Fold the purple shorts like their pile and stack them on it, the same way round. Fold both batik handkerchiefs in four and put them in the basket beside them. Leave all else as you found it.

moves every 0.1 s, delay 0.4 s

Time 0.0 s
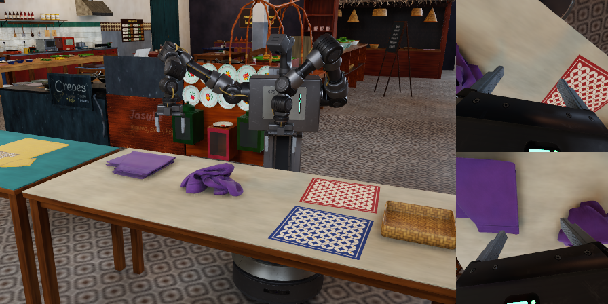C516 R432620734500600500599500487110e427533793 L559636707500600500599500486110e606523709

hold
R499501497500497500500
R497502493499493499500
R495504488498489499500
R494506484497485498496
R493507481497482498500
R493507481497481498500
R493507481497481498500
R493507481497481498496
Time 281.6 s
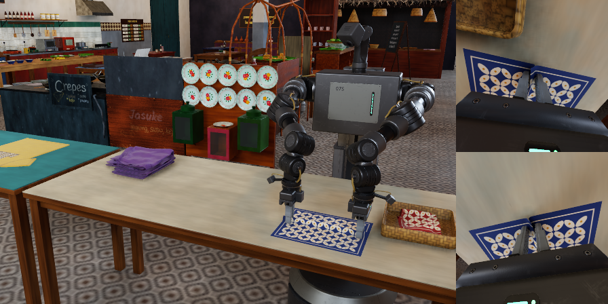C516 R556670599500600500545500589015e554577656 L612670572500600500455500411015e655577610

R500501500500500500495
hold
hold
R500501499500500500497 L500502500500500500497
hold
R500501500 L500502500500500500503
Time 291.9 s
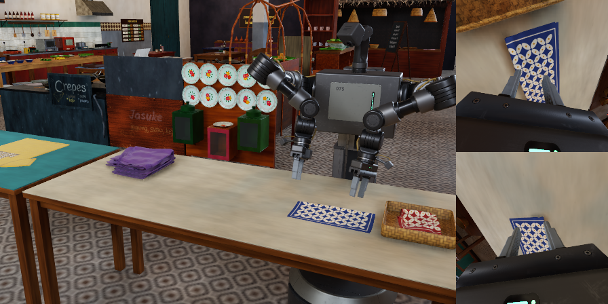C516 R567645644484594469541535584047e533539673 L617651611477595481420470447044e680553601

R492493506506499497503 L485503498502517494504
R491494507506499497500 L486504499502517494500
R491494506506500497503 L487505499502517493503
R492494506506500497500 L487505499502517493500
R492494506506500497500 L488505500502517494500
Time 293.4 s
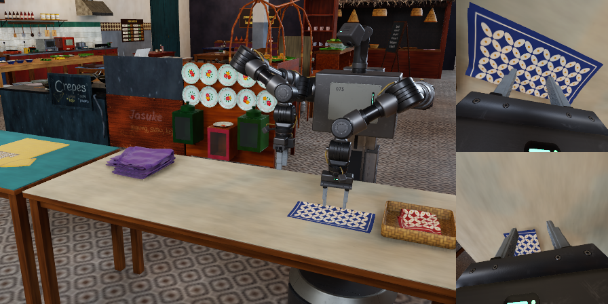C516 R554636653499600497542503591059e517533691 L598662610499600500407499536061e651558614

L500500500500500500500
L500499500
hold
L500502500
L500505500
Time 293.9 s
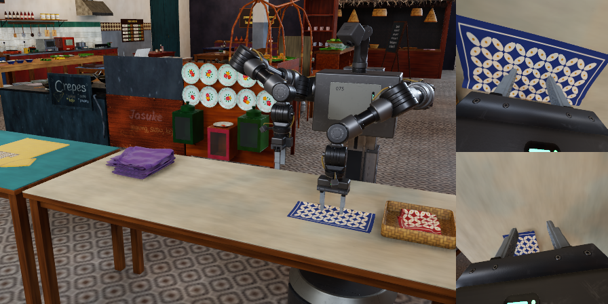C516 R553635653500600500541500591059e517533691 L597665610500600500410500544061e649561614

L501508500
L501509500e502511497
L501509500e502514498
L500509500e501513499
L500507500e501509498
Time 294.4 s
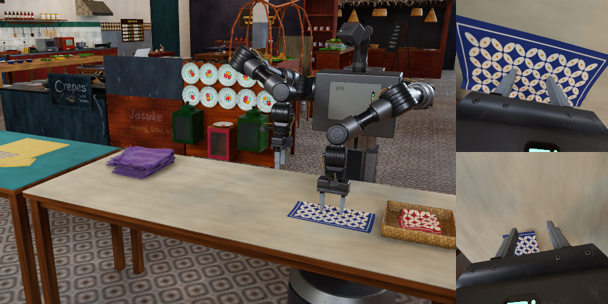C516 R553635653500600500541500591059e517533691 L597667610500600500410500544061e648562615

hold
L500502500499500500497
L500502500500500500496
L501502500500500500509
hold
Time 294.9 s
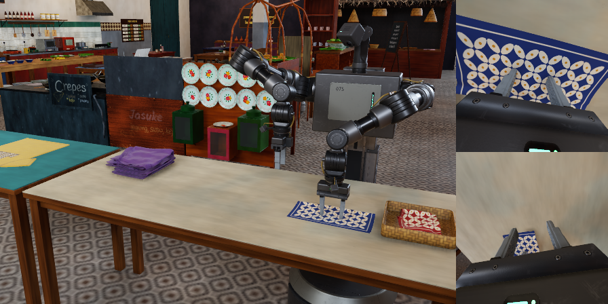C516 R553635653500600500541500591059e517533691 L597670610500600500410500544061e649567614

hold
hold
hold
L500502500500500500493
hold
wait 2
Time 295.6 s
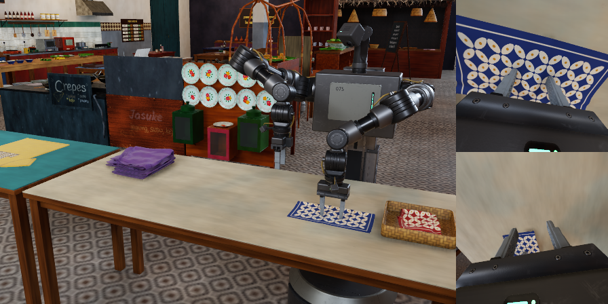C516 R553635653500600500541500591059e517533691 L597670610500600500410500544060e649567614

L501502500500500499493
hold
hold
hold
L501502500500500500495
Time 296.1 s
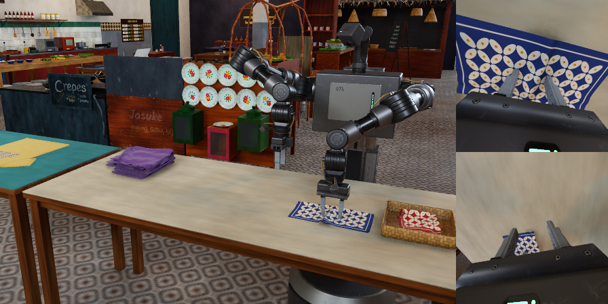C516 R553635653500600500541500591059e517533691 L597670610500600500410500544046e649567614

hold
hold
hold
L501502499500500500493
hold
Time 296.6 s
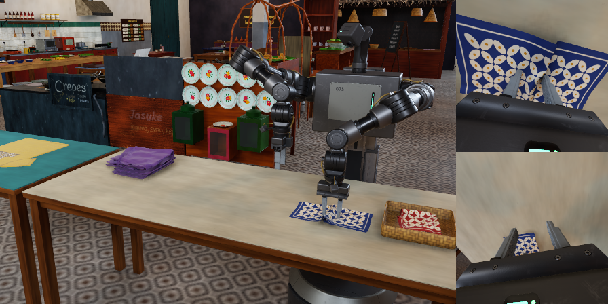C516 R553635653500600500541500591059e517533691 L597670610500600500410500544041e649567614

hold
L500502500
L500502500500500499494
hold
hold
hold
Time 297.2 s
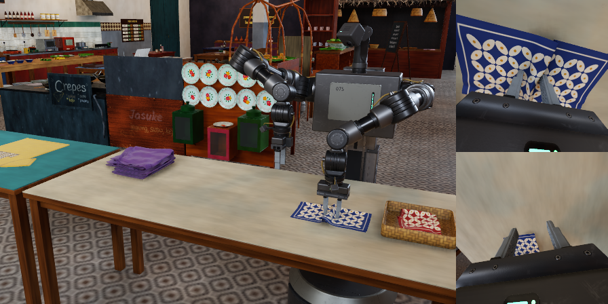C516 R553635653500600500541500591059e517533691 L597670610500600500410500544034e649567614

L501502500500500500494
hold
hold
hold
L501502499500500500494
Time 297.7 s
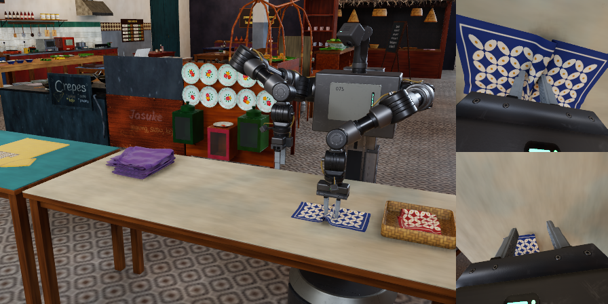C516 R553635653500600500541500591059e517533691 L597670610500600500410500544023e649567614

hold
hold
hold
L500502500500500500494
hold
hold
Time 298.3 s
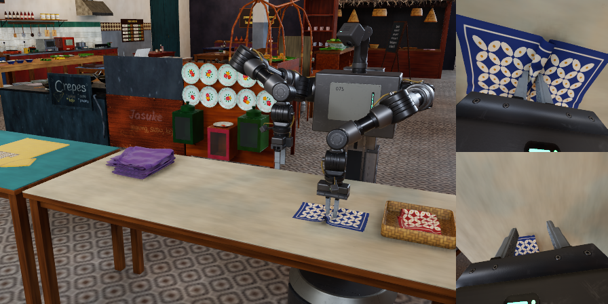C516 R553635653500600500541500591059e517533691 L597670610500600500410500544017e649567614

hold
L501502500500501500496
hold
L501502500500500500504
hold
L500502500500500499495
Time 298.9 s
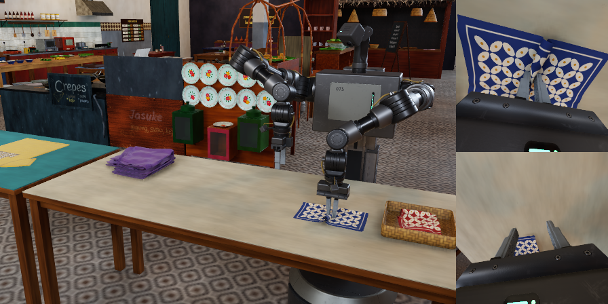C516 R553635653500600500541500591059e517533691 L597670610500600500410500544004e649567614

hold
L501502500500500500500
hold
hold
hold
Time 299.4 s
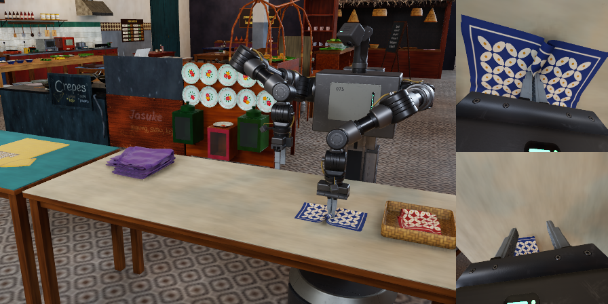C516 R553635653500600500541500591059e517533691 L597670610500600500410500545002e649567614

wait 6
L501498500
L501494500
L500488499
L500483500
L500481500
L500481501
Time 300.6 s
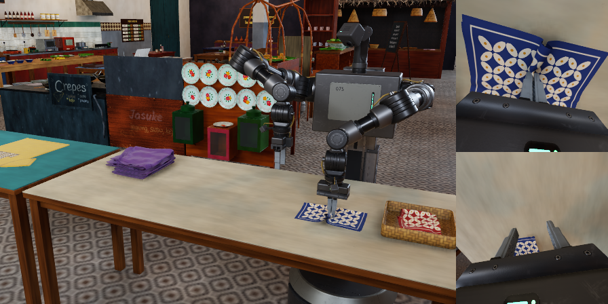C516 R553635653500600500541500591059e517533691 L597670610500600500410500544002e649566614

L500482500
L500483500
L500486500
L500490500
L500495500
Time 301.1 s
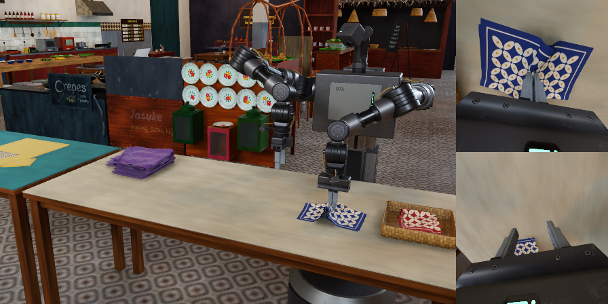C516 R553635653500600500541500591059e517533691 L597661610500600500410500544002e651560613

L500498500
hold
hold
L500495500
L500489500
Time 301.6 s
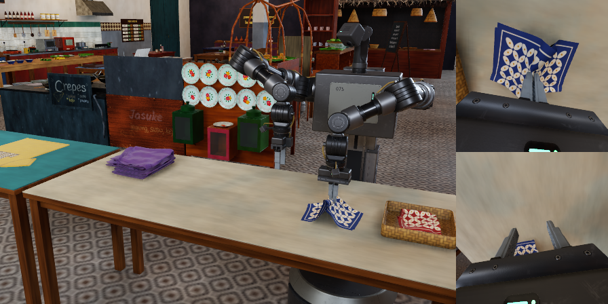C516 R553635653500600500541500591059e517533691 L597656610500600500410500544002e651557613

L500482500
L501478500
L500476500
L500476501
L500476501
L500476500
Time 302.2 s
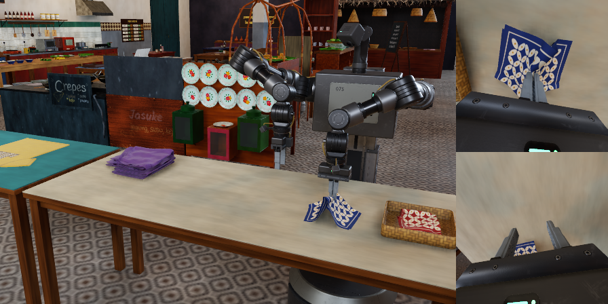C516 R553635653500600500541500591059e517533691 L597650610500600500410500544002e653552613

L501476500500498500500
L502476499500495500500
L506477498500492500500e507482502
L509479496500491500500e510484500
L512480495500491500500
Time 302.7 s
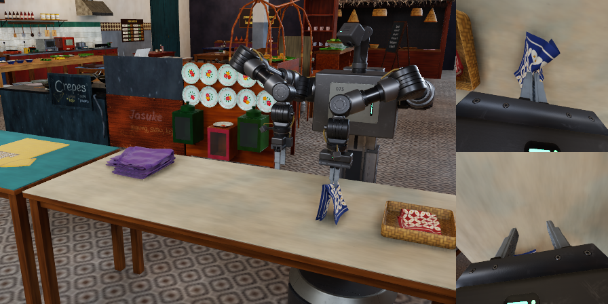C516 R553635653500600500541500591059e517533691 L597638610500600500410500544002e655544615

L512482494500491500500
L511486494500493500500
L508490497500495499500
L504494499
L501498500
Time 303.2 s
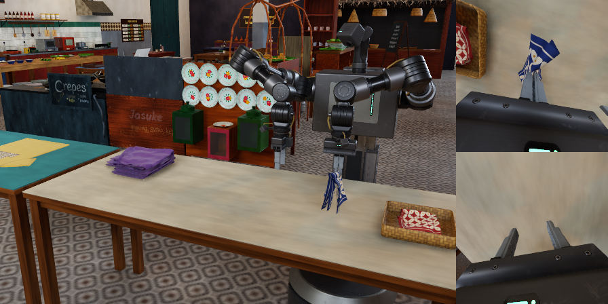C516 R553635653500600500541500591059e517533691 L601627609500600500405500531002e660536614

hold
hold
hold
hold
R500500500
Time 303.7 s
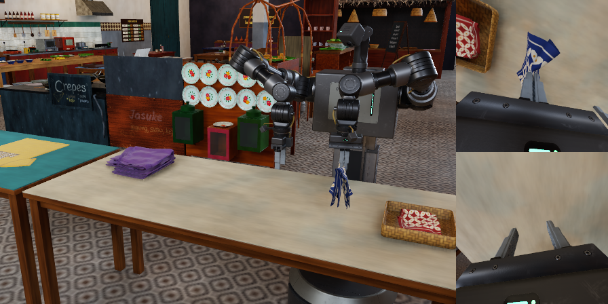C516 R553635653500600500541500591059e517533691 L603623607501600500403501525002e662535614

L501500500
hold
hold
hold
hold
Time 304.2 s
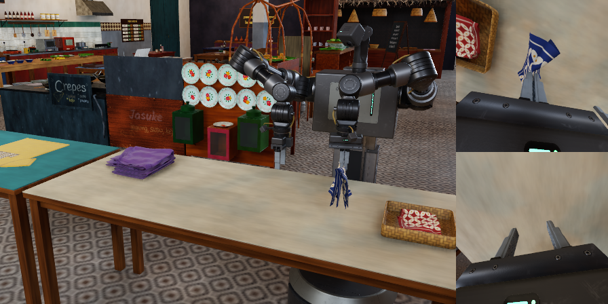C516 R553635653500600500541500591059e517533691 L604623607501600500403501525002e662535614

hold
hold
hold
L505499498500503501500
L511499495500507501500
L517498492500511500500
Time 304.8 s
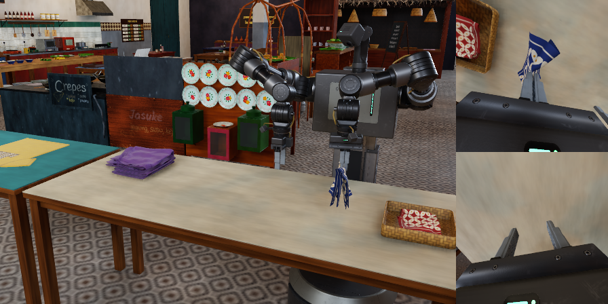C516 R553635653500600500541500591059e517533691 L604623607501600500403501525002e662535614

L520497490501514500500
L522497490501516500500
L522497490500516500500
L522498489500516500500
L521498489500516500500
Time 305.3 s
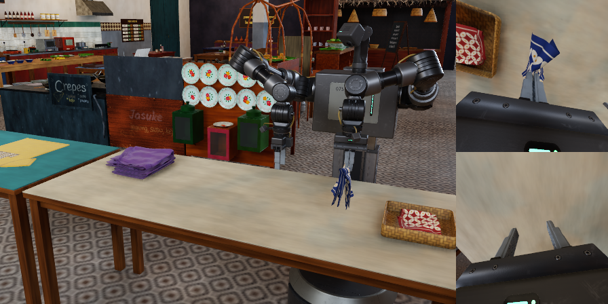C516 R553635653500600500541500591059e517533691 L610622604500600500408500539002e669533612

L521498489500516499500
L520498489500516499500
L520498490500516500500
L520499490500516500500
L520499489500516500500e517492500
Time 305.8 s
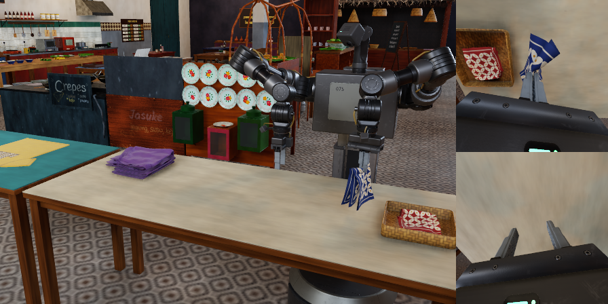C516 R553635653500600500541500591059e517533691 L621621599500600500423500564002e679530609

L520499489500517500500
L519499489500516500500
L519499490500516500500
L519500490500516500500
L519500489500516500500e516502497
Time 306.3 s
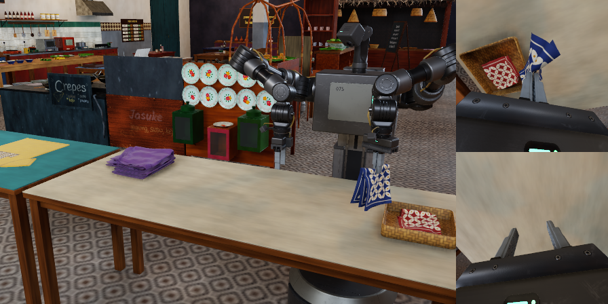C516 R553635653500600500541500591059e517533691 L631621593500600500445500583002e687527609

L518500489500516500500e517506495
L518500489500516500500
L518501489500516500500
L517501489500516500500e514503498
L516501489500516500500e515507496
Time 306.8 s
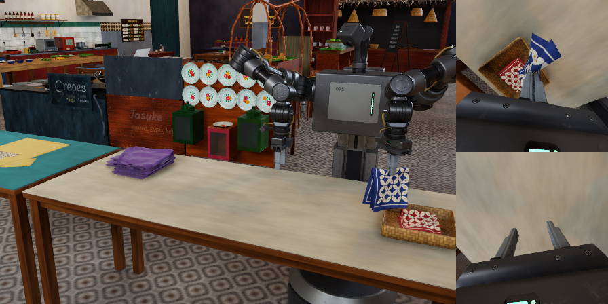C516 R553635653500600500541500591059e517533691 L641621588500600500471500596002e696528607

L517501489500516500500e514506497
L517502489500516500500e512502499
L517502489499516499500e512504498
L516502489499516500500e513507497
L515502488500516500500e511506498
